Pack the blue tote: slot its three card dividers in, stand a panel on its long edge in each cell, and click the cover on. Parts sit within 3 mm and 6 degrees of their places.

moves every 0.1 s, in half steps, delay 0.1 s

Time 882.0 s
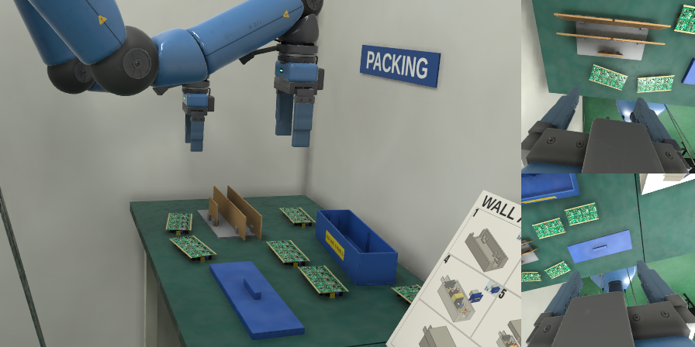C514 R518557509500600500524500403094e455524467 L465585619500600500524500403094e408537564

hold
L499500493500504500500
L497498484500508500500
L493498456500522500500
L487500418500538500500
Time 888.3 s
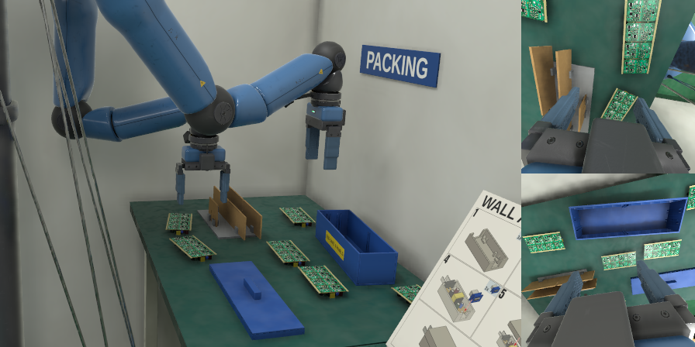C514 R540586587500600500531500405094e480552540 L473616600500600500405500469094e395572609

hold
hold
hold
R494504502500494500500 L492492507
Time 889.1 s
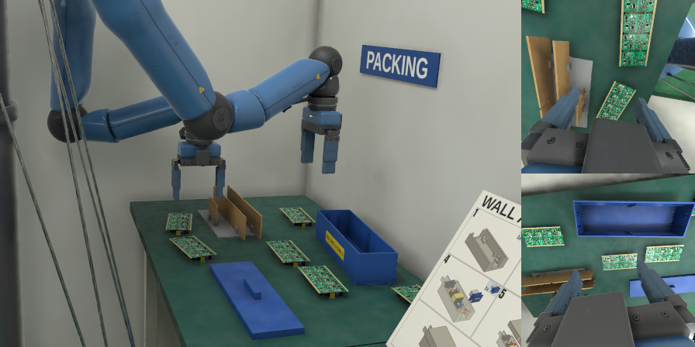C514 R536589589500600500548500412094e476554541 L466610607500600500405500469094e387571607

R444542536500430500500 L406474587
R442544537500428500500 L411488581
R442544537500428500500 L425498569
R444546536500428500500 L450500546
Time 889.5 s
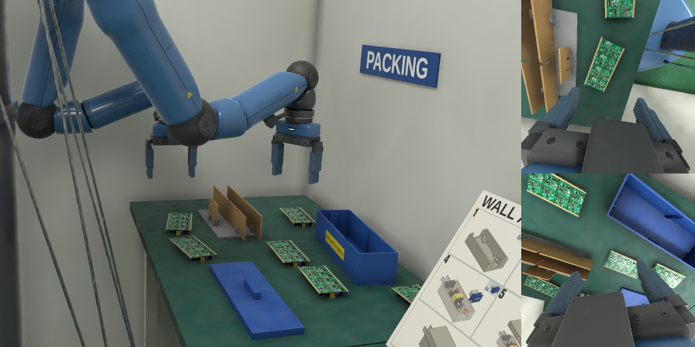C514 R523598598500600500586500449094e469558541 L447605624501600499405500469094e374567596

R444546536500426500460 L474500525
R442544537501426502460
R445542538501430502460 L498502504
R451538532500440500460
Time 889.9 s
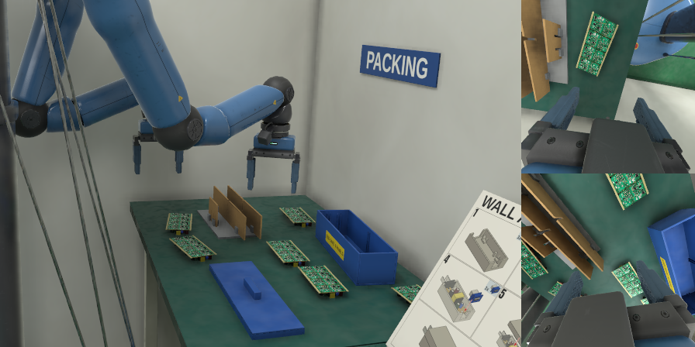C514 R511608606500600500600500502079e463559543 L442605629500600500405500469094e374566592

R460530524500452500460
R478516514502470499467
R492506507503488500500
hold
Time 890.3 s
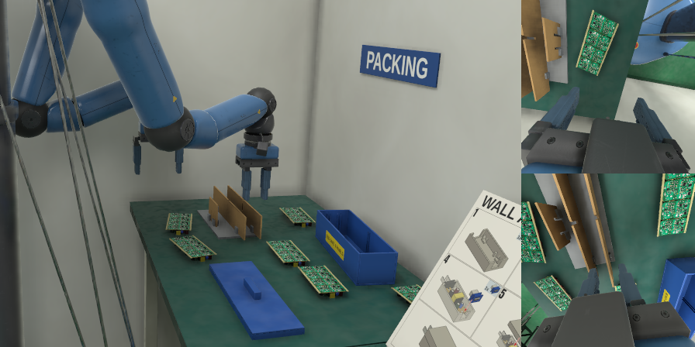C514 R504614610500600500595500532024e460560543 L442605629500600500405500469094e374566592

R500500500500500500500
hold
hold
R500506500
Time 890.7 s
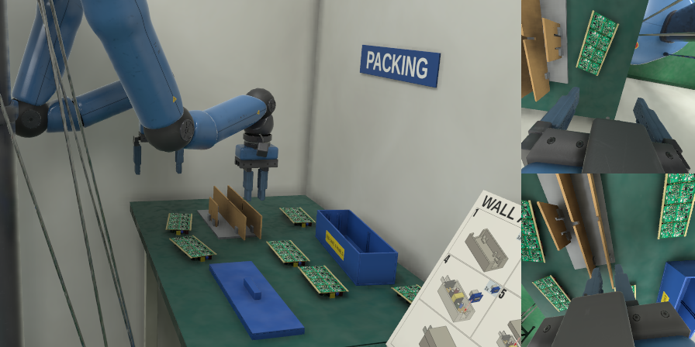C514 R504614610500600500595500533024e460560543 L442605629500600500405500469094e374566592

R500516500
R500530500
R499542498
R500534500
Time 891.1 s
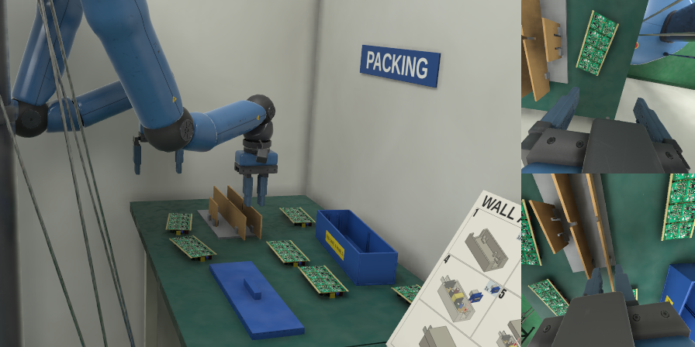C514 R504620610500600500595500533024e460560543 L442605629500600500405500469094e374566592

R500520500500500500476
R500508500
hold
hold
